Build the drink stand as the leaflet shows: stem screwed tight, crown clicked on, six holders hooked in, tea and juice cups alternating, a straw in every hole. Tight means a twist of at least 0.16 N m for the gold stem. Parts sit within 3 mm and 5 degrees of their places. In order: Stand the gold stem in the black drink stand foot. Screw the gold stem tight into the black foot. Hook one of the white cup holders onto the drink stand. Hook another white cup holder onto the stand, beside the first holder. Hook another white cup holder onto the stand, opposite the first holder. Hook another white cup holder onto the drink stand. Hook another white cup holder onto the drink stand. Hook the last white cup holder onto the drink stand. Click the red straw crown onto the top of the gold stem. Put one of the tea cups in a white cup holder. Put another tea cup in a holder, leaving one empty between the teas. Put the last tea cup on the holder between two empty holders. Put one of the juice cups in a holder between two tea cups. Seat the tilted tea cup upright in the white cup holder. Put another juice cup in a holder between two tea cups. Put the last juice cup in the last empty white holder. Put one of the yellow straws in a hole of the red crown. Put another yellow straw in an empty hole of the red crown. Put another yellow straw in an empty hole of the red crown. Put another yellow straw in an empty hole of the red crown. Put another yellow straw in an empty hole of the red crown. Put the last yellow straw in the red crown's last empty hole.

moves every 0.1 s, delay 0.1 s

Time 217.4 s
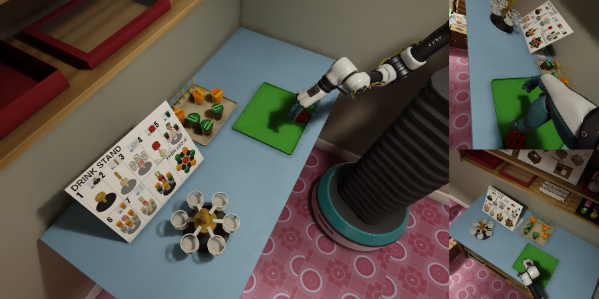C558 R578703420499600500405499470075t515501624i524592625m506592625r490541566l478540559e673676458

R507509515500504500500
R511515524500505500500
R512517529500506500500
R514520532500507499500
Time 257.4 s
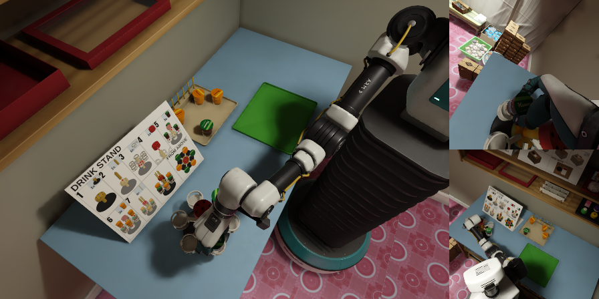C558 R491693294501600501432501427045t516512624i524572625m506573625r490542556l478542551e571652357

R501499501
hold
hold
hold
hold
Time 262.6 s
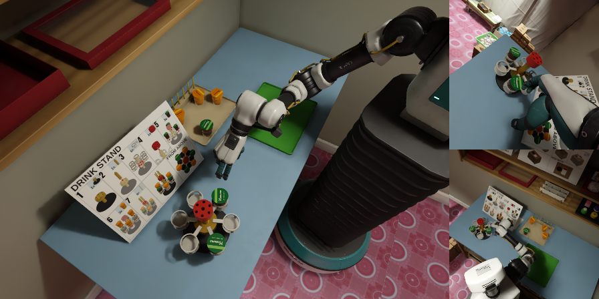C558 R503688355496600503446500416072t515503624i524590626m506591625r490540566l478539559e572662428

R486518552500497499500
R484517551500496499500
R483517551500496499500
R482517552499496500500
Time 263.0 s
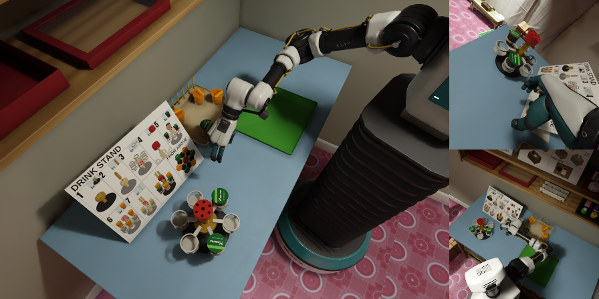C558 R497696376497600502449501414072t515503624i524590626m506591625r490540566l478539559e567641452

R480516551499496500500
R479515551499496499500
R479514550500496498500
R480513548500496499500
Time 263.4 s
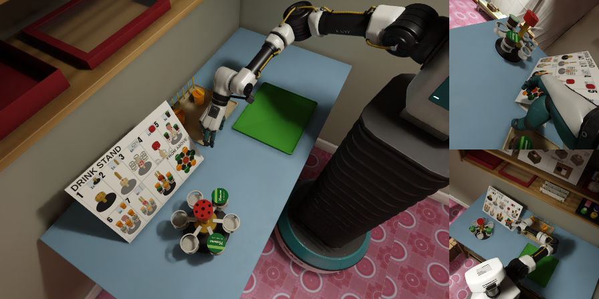C558 R489703397498600501454500411072t515503624i524590626m506591625r490540566l478539559e563625458

R482512544500495499500
R485510537500496499500
R490508528500497499500
R494505519500498499500
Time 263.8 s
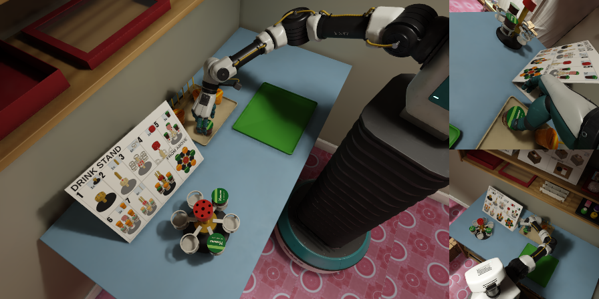C558 R481708415499600500459500409072t515503624i524590626m506591625r490540566l478539559e561629454

R497502511
R499499504500499500500
R501498501
hold
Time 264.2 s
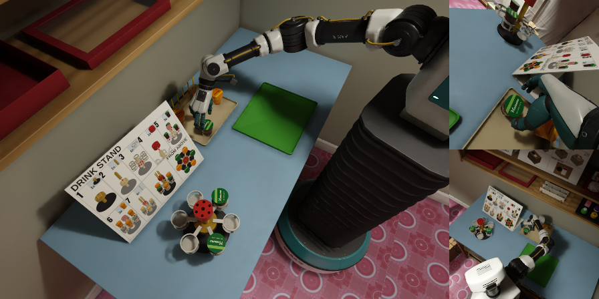C558 R478710421500600500461500408072t515503624i524590626m506591625r490540566l478539559e560633450

hold
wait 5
R502498498
hold
hold
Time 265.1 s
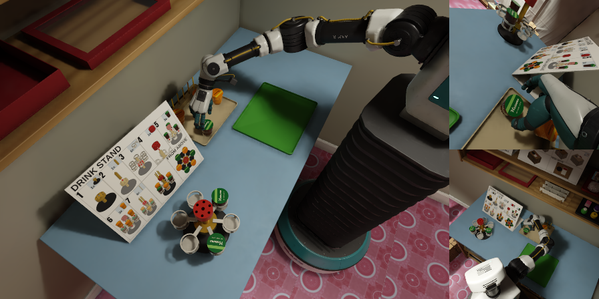C558 R478710421500600500461500408072t515503624i524590626m506591625r490540566l478539559e560633451

hold
R502506498t500505500i499497500m500495500
R504514497
R504519497i500497500m500495500
R502517499t500504500i500497500m500495500
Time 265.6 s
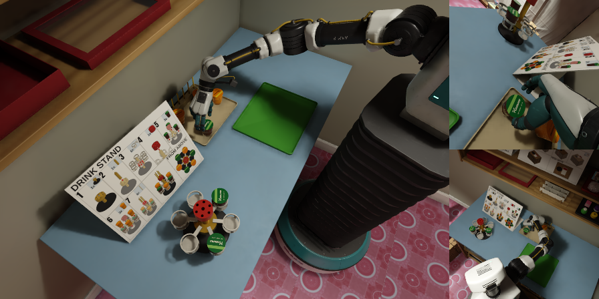C558 R479713420500600500461500408065t515507624i524588626m506587625r490540566l478539559e560635449

R501514499t500504500i500497500m500495500
R502510499t500504500i500496500m500495500
R502504499t500504500i500496500m500495500
Rt500504500i500496500m500495500
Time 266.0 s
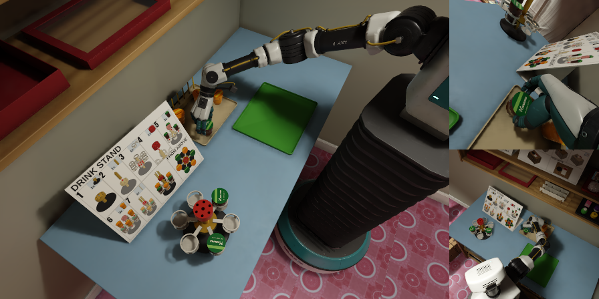C558 R479720420500600500461500408057t515511624i524584626m506581625r490540566l478539559e560640444

R502498499t500504500i500496500m500495500
Rt500504500i500495500m500495500
Rt500499500i500495500m500499500
Ri500494500
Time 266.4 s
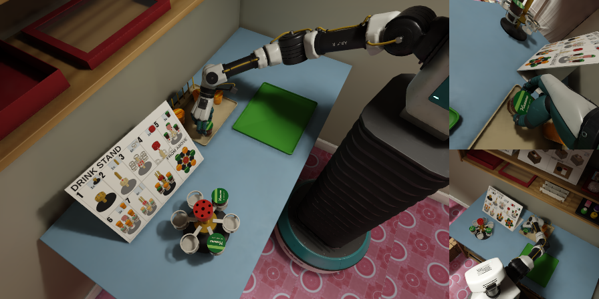C558 R479721420500600500461500408049t515513625i524579626m506576626r490540566l478539559e560641444

Ri500494500
Rt500504499i500499499m500498499
Rt501511499i500497499m500495499r500501498l501500499
Rt501517498i499495499m500493498r500500497l501500497
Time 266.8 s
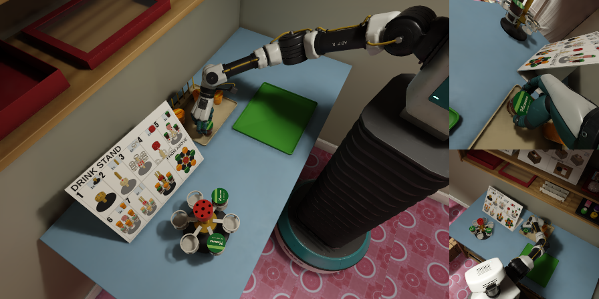C558 R479721420500600500461500408048t515512624i524575626m506576625r490540566l478539559e560641444

Ri499493499m500493498r500500497
Rt501515498i499492499m500492498r500500497l501500497
Rr500500497
Rr500500497l500500498
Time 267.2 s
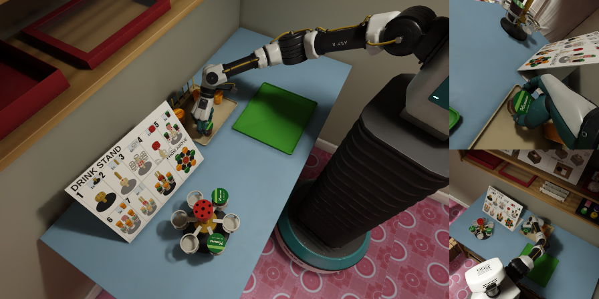C558 R479721420500600500461500408045t515514624i524575625m506575625r490540563l479539556e560641444

Rr500500497l500500498
hold
R501495499r500501497l500501498
R501486500
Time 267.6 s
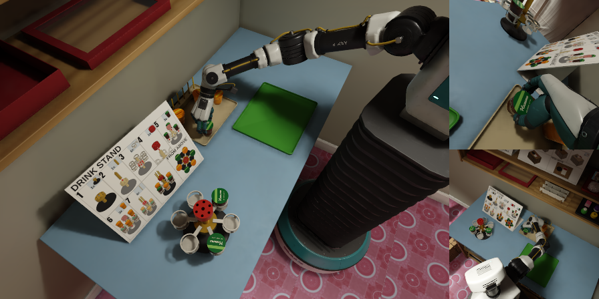C558 R479721420500600500461500408045t515514624i524575625m506575625r490540559l479540553e560641444

R502474499
R503462494t500515498r500501499l500501499
R505456485
R509459470500498500500
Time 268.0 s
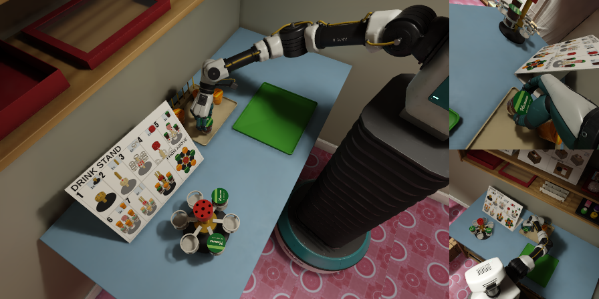C558 R479713419500600500461500408045t515514624i524575625m506574625r490541557l478541552e560634450

R512467456500497500500r499501499
R514474448500497500500
R513476447500497500500
R514477446500497500500
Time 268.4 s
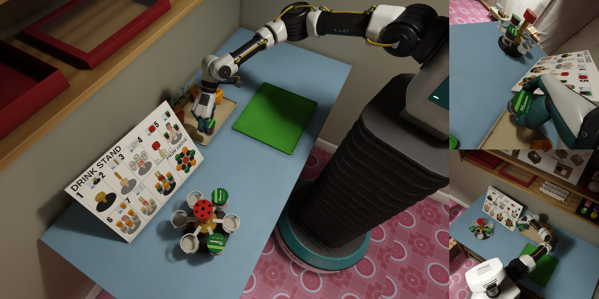C558 R483699404500600501464501407045t515514624i524575625m506574625r490542556l478541551e560624456

R513477446499497500500
R513478447499497500500
R513479450499496500500
R512482456
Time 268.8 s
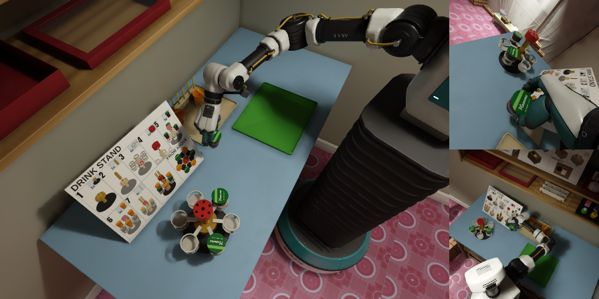C558 R488691383500600500468500405044t514515624i524575625m506573625r490542556l478541551e560633451

R509485465500498501500
R505491479
R503495491500499500500
Rt502515498r500501499
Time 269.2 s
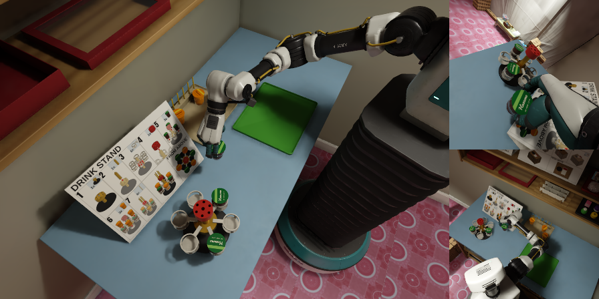C558 R491686369499600500471500404044t514515624i524575625m506573625r490542556l478541551e560643441

hold
hold
hold
hold
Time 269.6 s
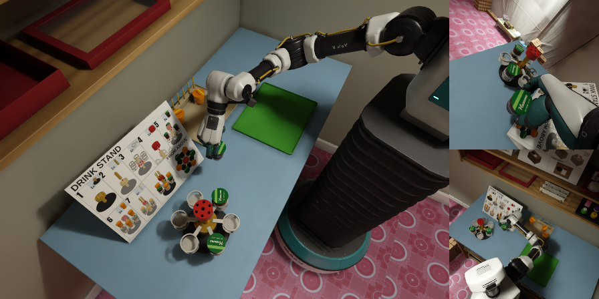C558 R491686369500600500472500404044t515515624i524575625m506573625r490543556l478541551e560643441

R501499500
hold
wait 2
R501499499
R501503499e499505499
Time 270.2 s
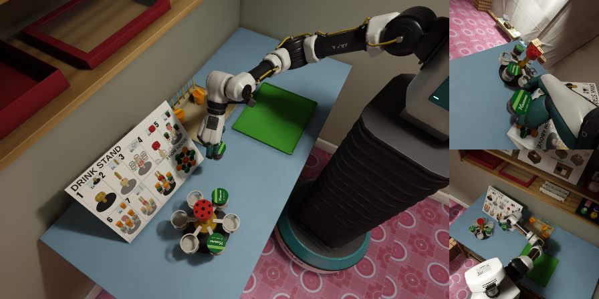C558 R491686369500600500472500404044t515515624i524575625m506573625r490543556l478541551e560643441

R501510499e499512499
R501518500e499519500
R501523500e499523500
R501527500e500525499
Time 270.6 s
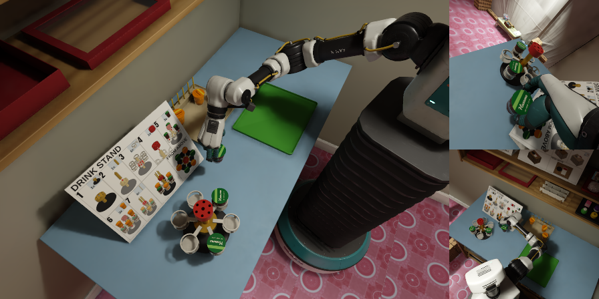C558 R491692369500600500472500404044t515515624i524575625m506573625r490543556l478541551e560648440

R501524499e500524499
R501521499501500500500e499521500
R501519499e498520501
R502520500e498520502
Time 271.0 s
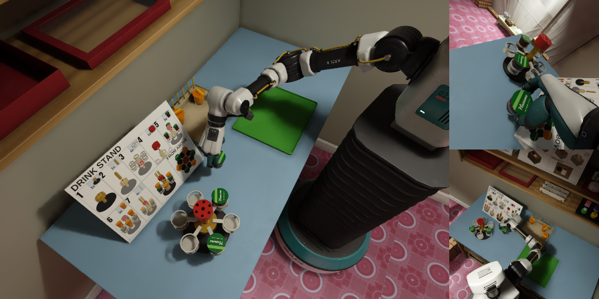C558 R491702369500600500472500404044t515515624i524575626m506573625r490543556l478541551e560657440

R501519500e498518504
R501519500e497517504
R501522499e498520503
R502522499e497519503
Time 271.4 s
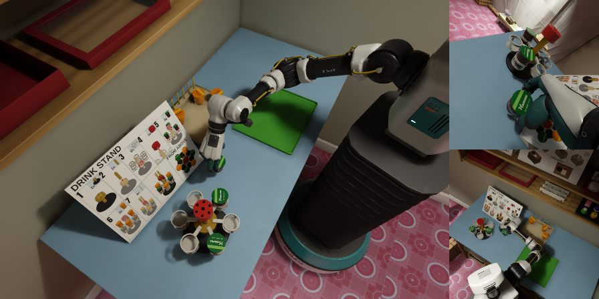C558 R491711369500600501472501404044t515515624i524575626m506573625r490543556l478541551e559665441

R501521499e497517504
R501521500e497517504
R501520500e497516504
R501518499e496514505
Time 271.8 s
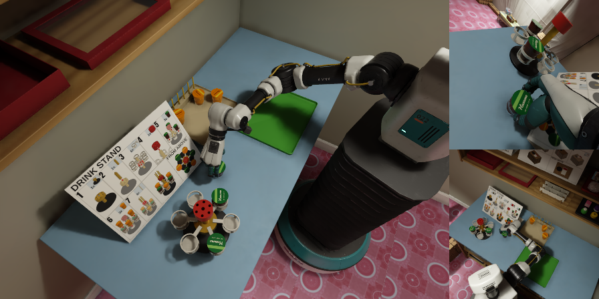C558 R491721369500600501472501404044t515515624i524575626m506573625r490543556l478541551e559673442

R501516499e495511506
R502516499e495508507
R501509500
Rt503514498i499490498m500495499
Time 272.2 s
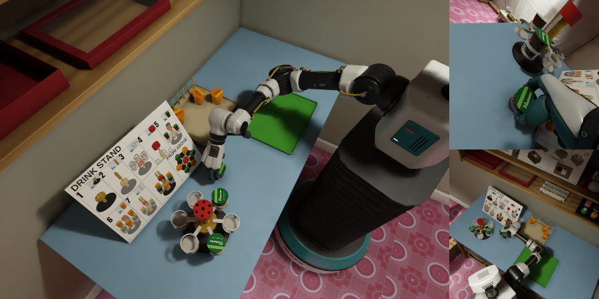C558 R491727369500600501472500404039t515518624i524574625m506570624r490543556l478541551e557678445

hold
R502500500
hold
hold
